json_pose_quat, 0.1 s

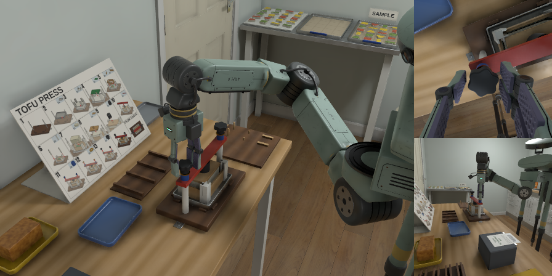R 657 56 178, 0 0 -100, -35 -94 0, 47. Base. Camera 235 795 802, 37 -76 -54, -89 -45 1
{"arm": {"position": [0.657, 0.056, 0.178], "rotation": [0.001, 0.984, -0.178, -0.002], "gripper": 0.047}, "base": [0.000, 0.000, 0.000]}

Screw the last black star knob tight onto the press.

{"arm": {"rotation": [0.001, 0.997, 0.074, -0.002]}}
